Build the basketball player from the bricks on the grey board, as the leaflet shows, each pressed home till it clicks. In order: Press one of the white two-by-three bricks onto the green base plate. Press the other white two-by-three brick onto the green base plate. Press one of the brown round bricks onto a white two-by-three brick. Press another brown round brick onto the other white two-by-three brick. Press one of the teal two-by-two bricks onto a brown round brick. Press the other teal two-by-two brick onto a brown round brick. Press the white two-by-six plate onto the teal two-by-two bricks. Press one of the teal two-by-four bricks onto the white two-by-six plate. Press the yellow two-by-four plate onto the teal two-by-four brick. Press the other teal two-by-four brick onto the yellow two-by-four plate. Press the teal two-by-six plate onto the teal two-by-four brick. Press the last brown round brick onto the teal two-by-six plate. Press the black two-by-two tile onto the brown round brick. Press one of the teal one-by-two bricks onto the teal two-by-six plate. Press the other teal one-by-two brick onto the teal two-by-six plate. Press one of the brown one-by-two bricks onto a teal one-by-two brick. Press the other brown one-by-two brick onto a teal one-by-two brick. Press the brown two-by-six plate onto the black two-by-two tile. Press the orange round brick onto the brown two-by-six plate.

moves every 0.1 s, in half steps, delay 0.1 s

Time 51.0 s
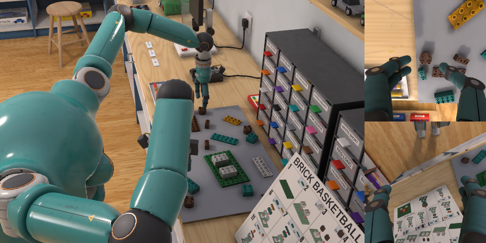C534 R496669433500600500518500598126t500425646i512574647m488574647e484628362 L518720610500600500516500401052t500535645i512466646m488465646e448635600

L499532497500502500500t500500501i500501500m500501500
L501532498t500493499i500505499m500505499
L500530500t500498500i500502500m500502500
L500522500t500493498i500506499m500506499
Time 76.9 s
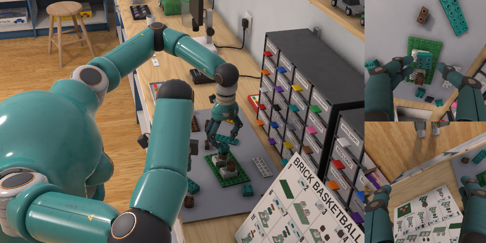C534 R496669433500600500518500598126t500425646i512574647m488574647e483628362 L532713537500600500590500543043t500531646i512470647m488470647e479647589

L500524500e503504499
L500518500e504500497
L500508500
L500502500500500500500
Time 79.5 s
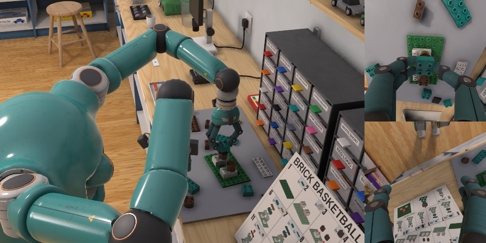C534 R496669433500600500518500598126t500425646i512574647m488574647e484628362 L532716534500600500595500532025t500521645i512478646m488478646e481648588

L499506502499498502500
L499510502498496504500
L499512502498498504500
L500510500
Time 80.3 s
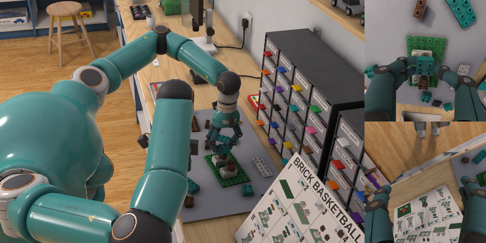C534 R496669433500600500518500598126t500425646i512574647m488574647e484628362 L532719534498600499594502533025t500521645i512478646m488478646e482649588

L500508500
L500514500
L499518502
L499520502
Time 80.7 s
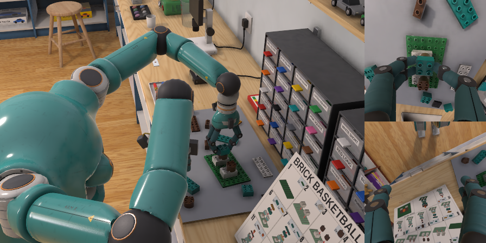C534 R496669433500600500518500598126t500425646i512574647m488574647e484628362 L532720534498600499594502533025t500521644i512479646m488478646e482649588

hold
hold
L499510502
L500500500
L500500500
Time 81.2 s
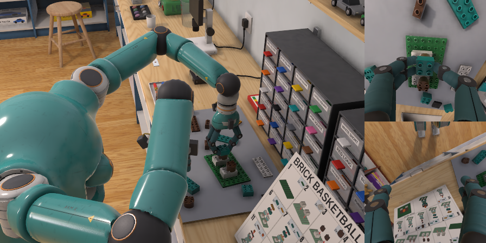C534 R496669433500600500518500598126t500425646i512574647m488574647e484628362 L532720534498600499594502533025t500521644i512479646m488478646e482650588

L500500500
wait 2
Lt500484494i500514496m500514496
Lt500497499i500503499m500503499
Lt500501500i500499500m500499500
Lt500502500i500498500m500498500
Lt500503500i500497500m500497500
Lt500505500i500495500m500495500
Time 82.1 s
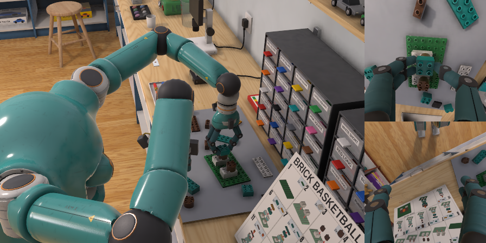C534 R496669433500600500518500598126t500425646i512574647m488574647e484628362 L532720534498600499594502533029t500523645i512477647m488476646e482650588

Lt500506500m500495500
Lm500497500
Lt500502501
hold
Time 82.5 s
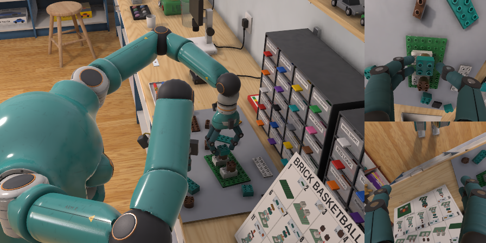C534 R496669433500600500518500598126t500425646i512574647m488574647e484628362 L532720534498600499594502533040t500529645i512472647m488471646e482650588

L500492500
L501474498
L505458487500504500500
L516452461500510500500
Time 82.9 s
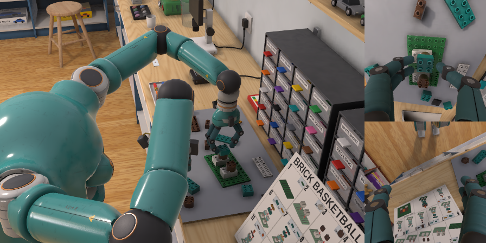C534 R496669433500600500518500598126t500425646i512574647m488574647e484628362 L532717534498600499594502533041t500529646i512472647m488471646e482649588

L529462436500514500500
L536480419501516498500e558502445
L539500414501518498500
L539512414501518498500
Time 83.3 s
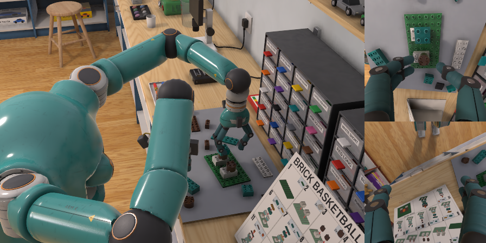C534 R496669433500600500518500598126t500425646i512574647m488574647e484628362 L538710520499600500597501523041t500529646i512472647m488471646e490648580

L537524418501516498500
L534532423499516497500
L528536434499514497500
L520536458
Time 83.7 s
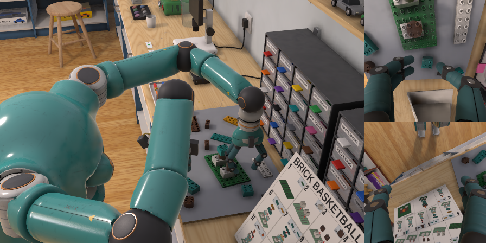C534 R496669433500600500518500598126t500425646i512574647m488574647e484628362 L546716503499600500599501511041t500529646i512472647m488471646e502653565

L511530479500504500500
L504516493
hold
hold
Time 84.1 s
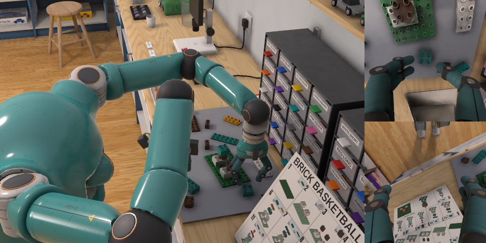C534 R496669433500600500518500598126t500425646i512574647m488574647e484628362 L548721499499600500600501508041t500529646i512472647m488471646e505657559

L499514502
L499528502498502499500
L500538500
L502540501
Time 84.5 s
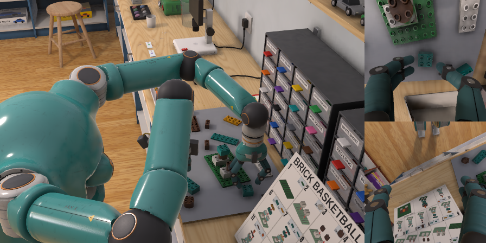C534 R496669433500600500518500598126t500425646i512574647m488574647e484628362 L548724499500600500600500507041t500529646i512472647m488471646e505658560

L500536500
L500524500
L500512500
hold
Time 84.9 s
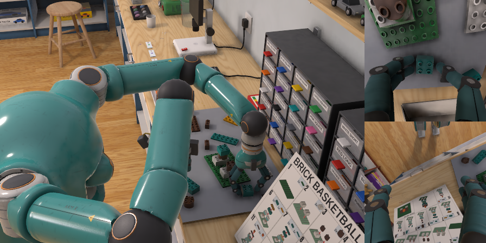C534 R496669433500600500518500598126t500425646i512574647m488574647e484628362 L548731499500600500600500507041t500529646i512472647m488471646e505662559

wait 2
Lt500491500i500508500m500508500
Lt500488500i500512500m500512500
Lt500492500i500511500m500512500
Lt500498500i500501500m500501500
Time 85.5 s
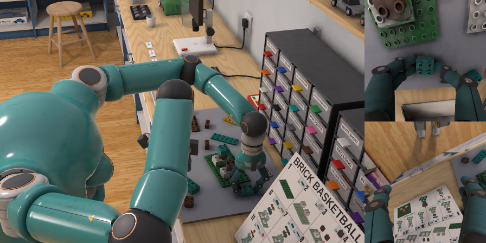C534 R496669433500600500518500598126t500425646i512574647m488574647e484628362 L548731499500600500600500507029t500523646i512477647m488477647e505662559

Lt500488495i500507497m500507497
Lt500477490i500515494m500514494
Lt500470485i500522491m500522491
Lt500472486
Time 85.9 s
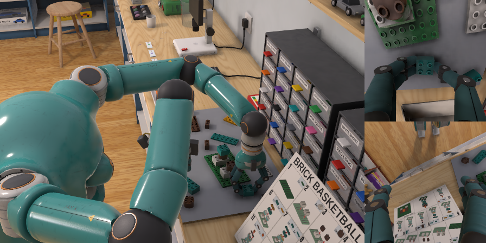C534 R496669433500600500518500598126t500425646i512574647m488574647e484628362 L548731499500600500600500507027t500522646i512478647m488478647e505662559

L499486502i500523491
L497464505500498500500m500523491
L489442521500490500500
L476432546500480500500
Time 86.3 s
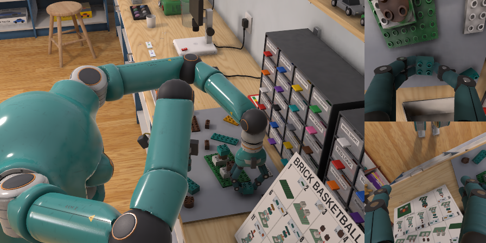C534 R496669433500600500518500598126t500425646i512574647m488574647e484628362 L548729499500600500600500507025t500520645i512478647m488478646e505660560

L464436569500474500500
L457450581499472502500
L462474573499476502500e452470561
L475506548499484502500
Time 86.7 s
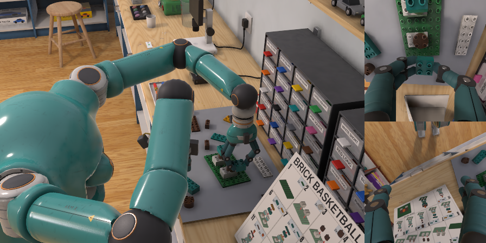C534 R496669433500600500518500598126t500425646i512574647m488574647e484628362 L541715512500600499597500525025t500520645i512478647m488478646e497653573

L488520523499492502500
L495514509
hold
hold
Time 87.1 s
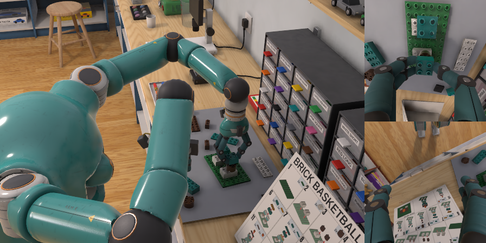C534 R496669433500600500518500598126t500425646i512574647m488574647e484628362 L537716519500600499595501532025t500520645i512478647m488478646e492651579

hold
L502506501500498504500
L502510501501498507500
L501510503
L502508501
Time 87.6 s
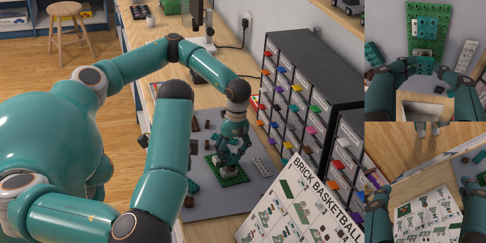C534 R496669433500600500518500598126t500425646i512574647m488574647e484628362 L537717519497600499594503533025t500520645i512478647m488478646e492652578

L502506501
L500506500
L500506500
L500506500
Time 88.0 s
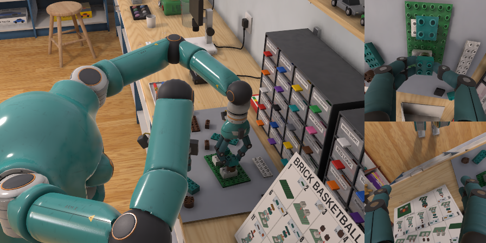C534 R496669433500600500518500598126t500425646i512574647m488574647e484628362 L537719519496600499594504533025t500520645i512478647m488478646e493652578

L500510500
L499514502
L497518501
L496522503t500474488i500524490
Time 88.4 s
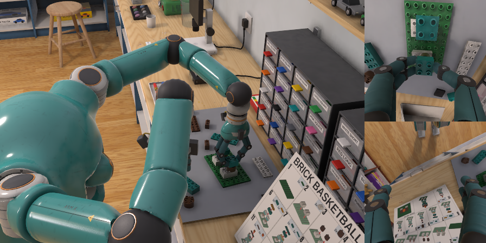C534 R496669433500600500518500598126t500425646i512574647m488574647e484628362 L537720519497600499594503533025t500520645i512478647m488478646e493653578

hold
L499514502
L499508502
L500500500
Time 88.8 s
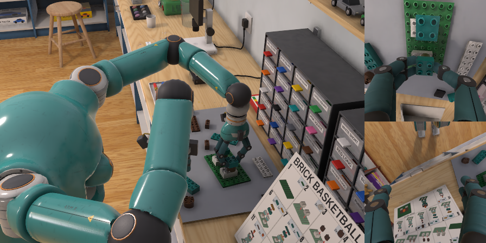C534 R496669433500600500518500598126t500425646i512574647m488574647e484628362 L537720519497600499594503533025t500520645i512478646m488478646e493653578

L500498500
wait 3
L500500500t500477491i500518494m500518494
Lt500487496i500511497m500511497
Lt500507505i500492504m500492504
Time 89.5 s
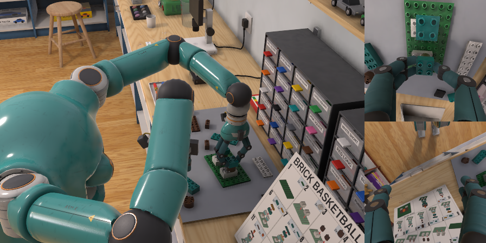C534 R496669433500600500518500598126t500425646i512574647m488574647e484628362 L537720519496600499594504533025t500521645i512478646m488478646e493653578

Lt500536506i500467505m500467505
Lt500548502i500458503m500458503
Lt500541497i500465498m500463498
Lt500523495i500475495m500476495
